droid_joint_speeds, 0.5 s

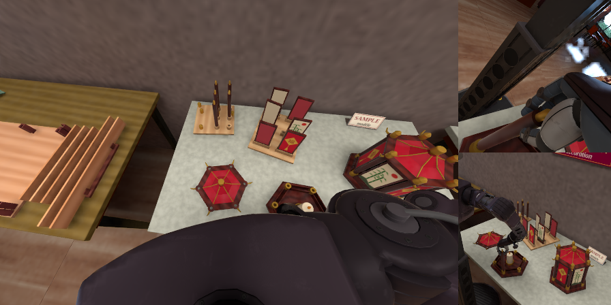R joints 60 128 -119 129 117 -57 -135, 31 -327 193, 1 7 -100, -28 96 6, 9, tips 11 26 103, 22 49 106, 4 47 105, -8 36 47, -18 35 43. Torso joints 751. Base. Camera 111 -15 694, 46 -10 -88, -21 -98 0

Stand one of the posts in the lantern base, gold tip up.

[0.03, -0.07, -0.09, -0.04, -0.02, 0.06, -0.01, 1.00, 0.000, 0.000, 0.000, 0.000, 0.000, 0.000, 0.000, 0.000, 0.000, 0.000, 0.000, 0.000, 0.000, 0.000, 0.000, 0.000, 0.000, 0.000, 0.000]
